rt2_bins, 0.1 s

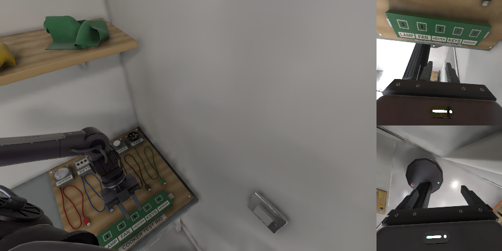R 166 -217 105, 0 0 -100, 0 -100 0, 110. L 263 296 144, -23 -44 -87, 89 -46 0, 34. Base. Head 23 46. Camera 126 34 795, 64 27 -72, 39 -92 0

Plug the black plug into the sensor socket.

0 128 128 128 128 128 128 0 136 132 125 128 128 128 177 128 128 128 128 128
